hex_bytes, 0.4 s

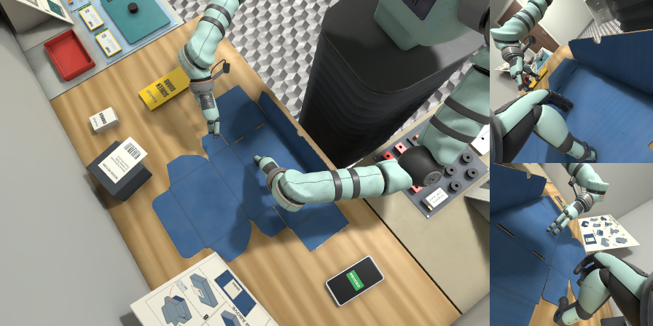R -133 793 376, -11 98 -18, 27 -15 -95, 30, tips 13 10 91, 13 69 91, 5 37 62. L 26 828 246, -1 100 1, 55 1 -83, 75, tips 13 5 104, 18 -82 106, 3 -82 104. Base. Camera 841, -5 95 32, 100 5 0

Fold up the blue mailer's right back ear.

7E87F693964E78F532A0880080080080080080080080080080080080080080080015D800800800800800800800800800800800800
